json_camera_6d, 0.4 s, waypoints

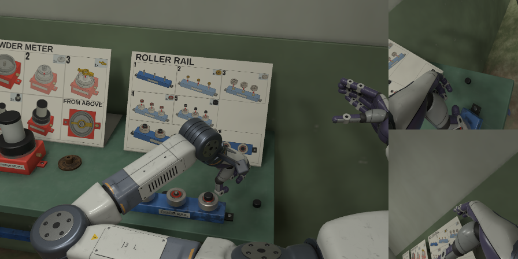R 338 -66 918, -94 -24 25, 35 -75 56, 96, tips 15 -12 123, 21 106 124, 4 106 125, -13 107 122, -28 104 102. L 92 146 996, -2 82 57, -71 39 -59, 19, tips 16 -23 107, 17 -71 108, 6 -44 72, -10 -41 62, -22 -40 57. Base. Camera 1640, 2 -82 -57
{"right": {"position": [0.338, -0.066, 0.918], "rotation": [-0.052, -0.612, -0.789, 0.347, -0.752, 0.561], "gripper": 0.096, "thumb": [0.015, -0.012, 0.123], "index": [0.021, 0.106, 0.124], "middle": [0.004, 0.106, 0.125], "ring": [-0.013, 0.107, 0.122], "little": [-0.028, 0.104, 0.102]}, "left": {"position": [0.092, 0.146, 0.996], "rotation": [0.705, 0.415, -0.575, -0.709, 0.390, -0.588], "gripper": 0.019, "thumb": [0.016, -0.023, 0.107], "index": [0.017, -0.071, 0.108], "middle": [0.006, -0.044, 0.072], "ring": [-0.010, -0.041, 0.062], "little": [-0.022, -0.040, 0.057]}, "base": [0.000, 0.000, 0.000]}

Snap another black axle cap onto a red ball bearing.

{"right": {"position": [0.338, -0.066, 0.918], "rotation": [-0.052, -0.612, -0.789, 0.346, -0.753, 0.560], "gripper": 0.096, "thumb": [0.015, -0.012, 0.123], "index": [0.021, 0.106, 0.124], "middle": [0.004, 0.106, 0.125], "ring": [-0.013, 0.107, 0.122], "little": [-0.028, 0.104, 0.102]}, "left": {"position": [0.159, 0.163, 1.030], "rotation": [0.706, 0.416, -0.573, -0.708, 0.393, -0.587], "gripper": 0.019, "thumb": [0.016, -0.023, 0.107], "index": [0.017, -0.071, 0.108], "middle": [0.006, -0.044, 0.074], "ring": [-0.010, -0.040, 0.064], "little": [-0.021, -0.039, 0.059]}, "base": [0.000, 0.000, 0.000]}
